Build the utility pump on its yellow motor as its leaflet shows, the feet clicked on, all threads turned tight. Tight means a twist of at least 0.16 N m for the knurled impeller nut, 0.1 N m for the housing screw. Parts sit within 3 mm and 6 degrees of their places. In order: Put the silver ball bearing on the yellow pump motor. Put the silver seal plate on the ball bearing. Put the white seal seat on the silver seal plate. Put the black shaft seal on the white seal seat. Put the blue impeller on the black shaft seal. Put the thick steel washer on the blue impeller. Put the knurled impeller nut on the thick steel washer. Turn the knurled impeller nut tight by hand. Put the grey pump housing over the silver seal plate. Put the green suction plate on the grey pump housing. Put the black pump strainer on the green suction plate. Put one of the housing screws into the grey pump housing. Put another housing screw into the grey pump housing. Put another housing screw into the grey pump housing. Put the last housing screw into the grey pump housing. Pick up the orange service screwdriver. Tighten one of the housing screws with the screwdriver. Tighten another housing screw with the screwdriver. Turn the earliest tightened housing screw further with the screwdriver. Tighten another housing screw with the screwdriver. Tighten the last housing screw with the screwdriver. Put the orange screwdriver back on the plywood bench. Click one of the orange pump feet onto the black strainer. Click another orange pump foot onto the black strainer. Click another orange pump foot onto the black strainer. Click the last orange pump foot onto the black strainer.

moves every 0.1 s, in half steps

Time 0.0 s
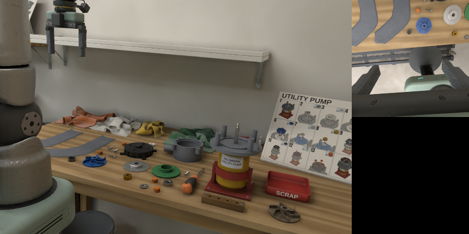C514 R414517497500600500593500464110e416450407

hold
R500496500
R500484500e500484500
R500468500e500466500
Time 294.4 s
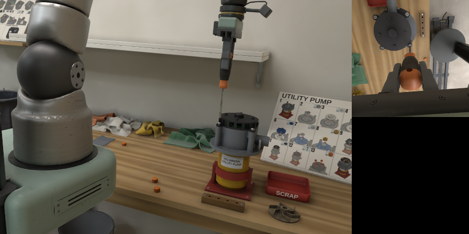C514 R537516460499600499454499411031e459430425

R498506496498620501500e483510533
R499506498498620501500
R497506499496620500500
R497506499497618499500
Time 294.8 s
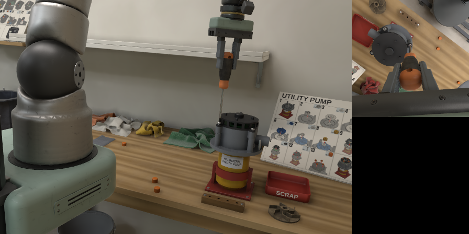C514 R537516460498600500402498481031e456432431

R497506499498618501500
R497506499498620501500
R498504501498612501500e477528552
R498496501498570501500
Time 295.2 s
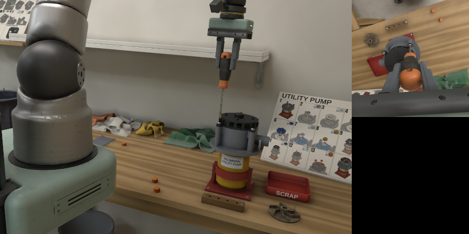C514 R536516459499600502422498562031e451436440

R498486501498518501500
R499486498498454501500
R501494497500406500500
R504500500502386499500
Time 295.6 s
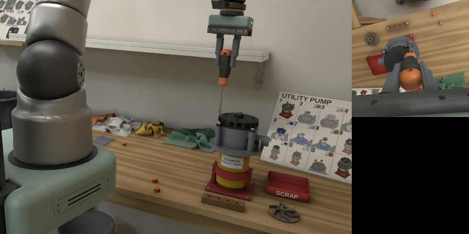C514 R536515459498600500408498540031e452434437

R502500499502384499500
R503500501500384500500
R503500501500384500500
R503500501501382502500
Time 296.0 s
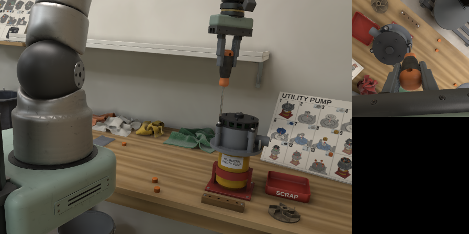C514 R537515459499600499411499455031e456431428

R500498500501382502500
R501500502500382500500
R499500503500382500500
R499500503500384500500
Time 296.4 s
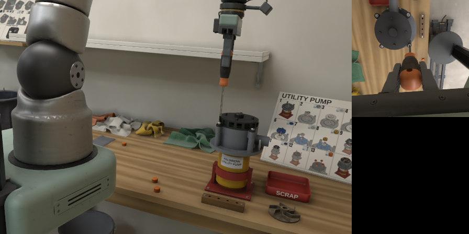C514 R537515460499600498480498402031e459429423

R501500502500384500500
R500500500501382502500e505496488
R498500501501382502500
R498500501500382500500
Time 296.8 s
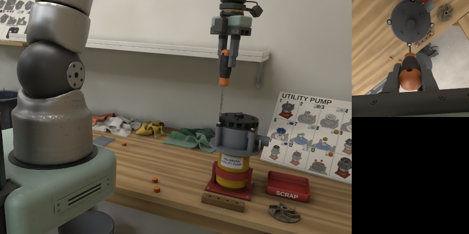C514 R537515460500600499563499423031e461428420

R498500501500382500500
R498500501500382500500
R498500501502382499500
R498500501502382499500
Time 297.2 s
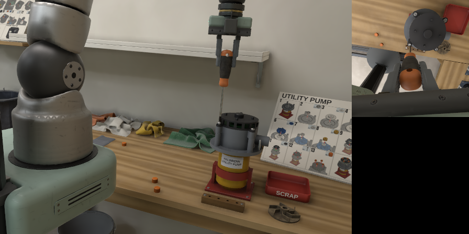C514 R536515460501600500600499501031e462427416

R498500501500386500500
R497500499498406501500
R499500498500430500500
R499500498500460500500
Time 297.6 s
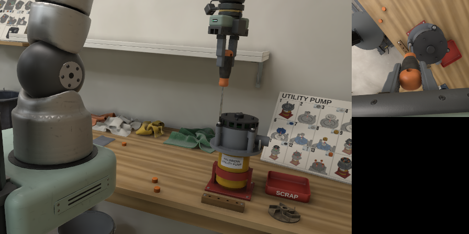C514 R536515460501600501575499566031e463427414

hold
hold
hold
R501500502503500501500
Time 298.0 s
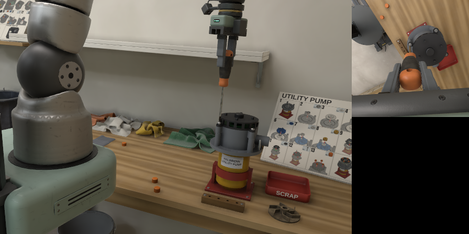C514 R536515460501600501571499571031e463427414

R501502502
hold
hold
hold
R500506500497498499500
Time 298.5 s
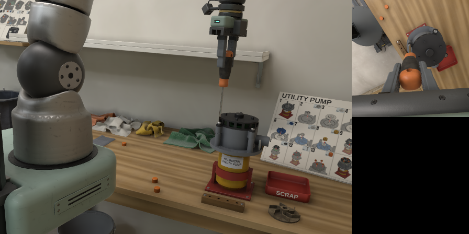C514 R536515460500600501571499571031e464427414

R500512500497502499500
R500510500500526500500
R502506499500556500500
R503506501500586500500
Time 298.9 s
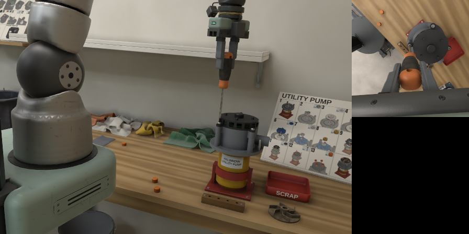C514 R536517460501600501588499548031e464427415

R503506501497608499500e492504520
R503506501499618498500
R502506499499618498500
R504506498500618500500
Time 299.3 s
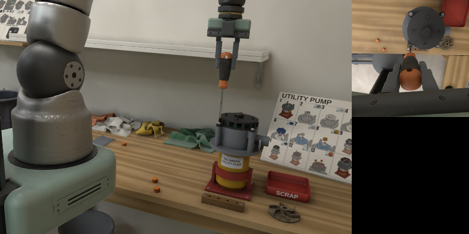C514 R537517460501600500594499465031e462428418

R504506498500620500500
R502506499497620499500
R502506499497620499500e490506523
R501506497499620498500
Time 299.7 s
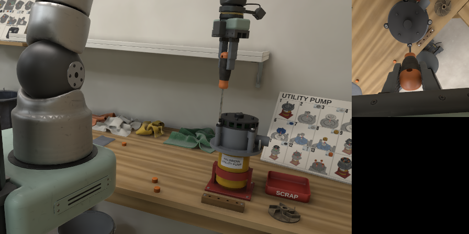C514 R537517460500600499530499405031e461429421

R501506497499618498500
R501506497497620499500
R501506497498620501500e486510530
R499506498497620499500
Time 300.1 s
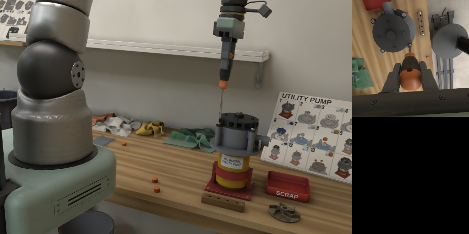C514 R537517460499600500445499417031e459430426

R499506498497620499500
R499506498497620499500
R498506496497618499500
R497506499497618499500
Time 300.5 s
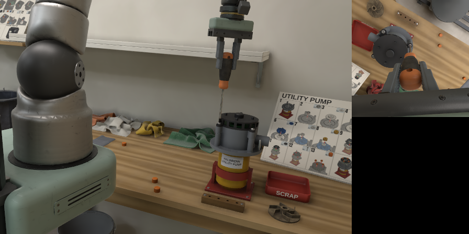C514 R537517459499600500400499490031e455432431

R497506499497620499500e477522548
R497506499497620499500
R498504501497612499500
R498494501498570501500
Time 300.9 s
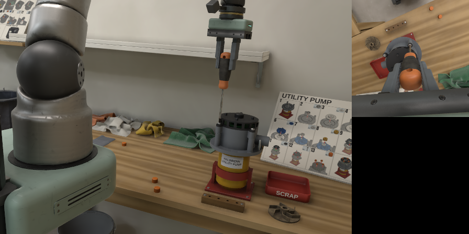C514 R536517460499600501426499567031e451436441

R500486500498518501500
R499486498500454500500
R502494499500406500500
R504500498500386500500
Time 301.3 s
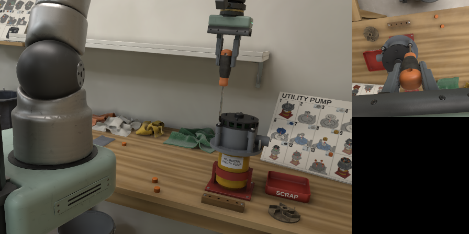C514 R536515459499600500404499529031e452435437

R503500501500384500500
R503500501502384499500
R503500501501384502500
R500500500501382502500e513492477
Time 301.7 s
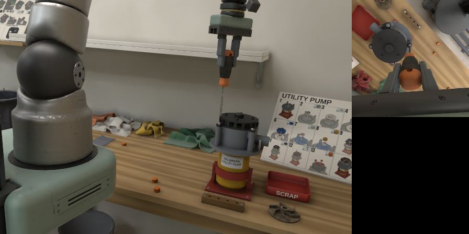C514 R537515459499600499417498444031e456431429

R501500502500382500500
R501500502500382500500
R503500501500382500500
R501500502500384500500
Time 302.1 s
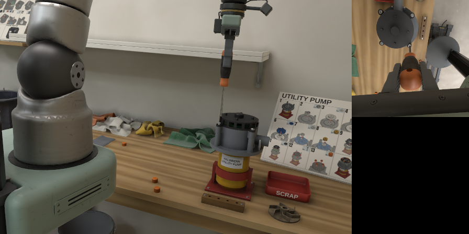C514 R537515460500600499491499400031e459429424

R499500503500384500500
R499500503500382500500
R498500501500382500500
R496500502500382500500
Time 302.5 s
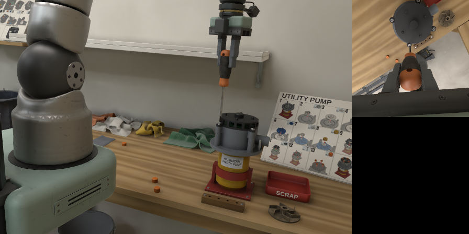C514 R537515460501600499572499431031e461428419

R498500501500382500500
R498500501498382501500
R498500501498382501500
R498500501500382500500
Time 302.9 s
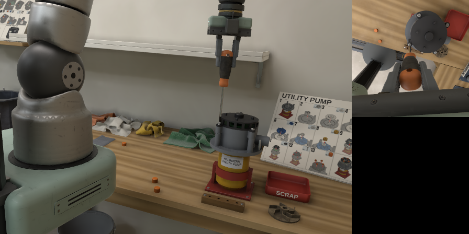C514 R536515460501600499600499502031e462428416

R499500498500386500500
R499498498500404500500
R498500501501430502500e500500500
R498500501500462500500
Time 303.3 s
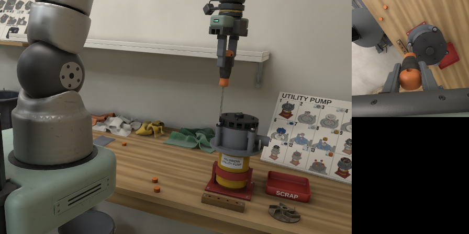C514 R536515460501600501572499570031e463427414

R498500501500488500500
R499500498500498500500
hold
hold
R500508500
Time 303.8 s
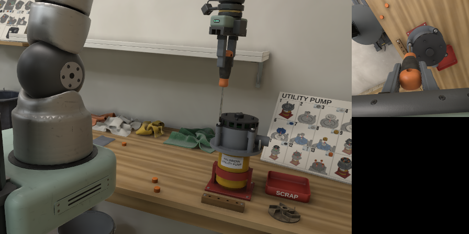C514 R536515460501600501570499571031e463427414

R502516499500504500500
R502512499500526500500
R502506499500556500500
R503506501500586500500
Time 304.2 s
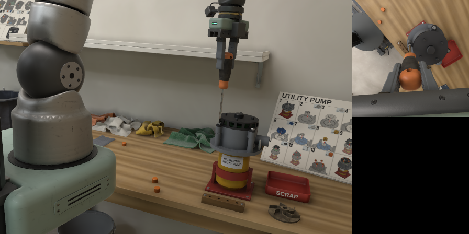C514 R536517460501600501583499555031e463427415

R503506501500608500500
R503506501500618500500
R503506501500618500500
R503506501500618500500
